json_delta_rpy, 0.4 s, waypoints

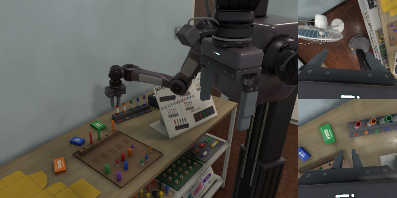R 407 -613 962, 3 -19 -98, -98 -18 0, 24. L 397 344 1416, 0 0 -100, 0 -100 0, 110. Base. Camera 670 701 1647, -30 -84 -44, -94 34 -1

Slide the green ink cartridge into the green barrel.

{"right": {"position": {"x": 84.5, "y": 86.4, "z": 0.0}, "rotation": {"roll": 0.8, "pitch": -0.1, "yaw": 27.5}}, "left": {"position": {"x": 0.8, "y": 0.1, "z": -0.4}, "rotation": {"roll": -0.1, "pitch": 0.0, "yaw": 0.0}}, "base": {"forward": -0.1, "left": 0.1, "turn_left": 0.0}}
